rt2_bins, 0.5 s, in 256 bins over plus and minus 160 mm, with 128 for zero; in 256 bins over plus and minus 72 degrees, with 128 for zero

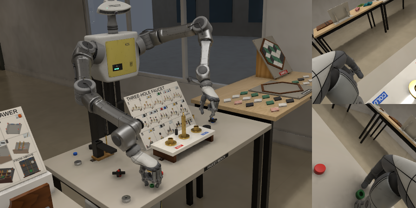R 812 -397 16, 0 0 -100, 91 41 0, 16, tips 15 28 134, 16 73 135, 7 47 80, -11 44 71. L 708 86 159, -5 -24 -97, -98 21 0, 38, tips 13 -14 127, 16 -88 128, 7 -47 80, -11 -43 71. Base. Camera 1692 -1122 717, -72 63 -30, 67 74 -6

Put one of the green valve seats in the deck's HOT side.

0 127 128 128 128 128 128 231 129 132 128 128 122 128 128 128 128 128 128 128 128 128 128 128 128 128 164 128 128 128 128 128 128 128 128 128 128 128 128 128 128 128
